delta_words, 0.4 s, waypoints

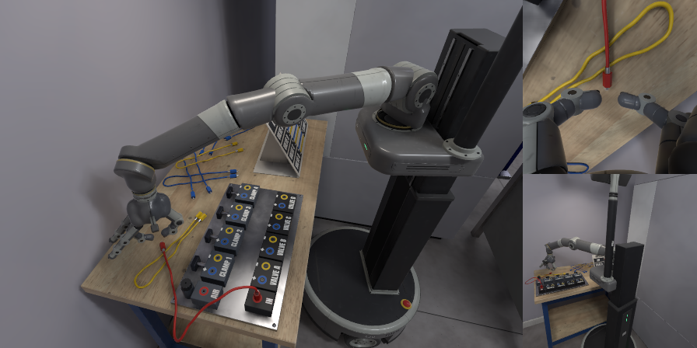R -332 693 519, -7 100 -3, -91 -7 -40, 21, tips 0 -23 158, 30 125 157, 0 21 160, -30 122 159. Base. Camera 747, -1 65 76, 100 2 0

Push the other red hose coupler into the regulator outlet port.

R right 15 down 23 near 34 tipnear 1 ccw 1 tipright 1 close 9t500504500i500500500m500495500r500503497 B500500500
